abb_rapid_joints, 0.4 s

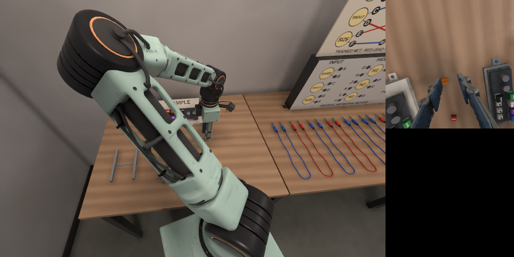R joints -41 47 -72 123 58 56 36, 407 -102 81, -1 1 -100, -98 19 1, 38. Torso joints 313. Base. Camera -7 109 665, 60 -22 -77, -34 -94 0
MoveAbsJ [-41.0,47.4,-71.9,123.5,57.8,56.4,35.6], vmax, fine, tool0;
g_MoveTo 38.2;
Set_torso [313.2];
Set_base [0.0,0.0,0.0];

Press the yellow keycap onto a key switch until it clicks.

MoveAbsJ [-19.1,56.2,-65.6,99.5,57.3,64.8,33.1], vmax, fine, tool0;
Set_base [-0.1,0.0,0.0];
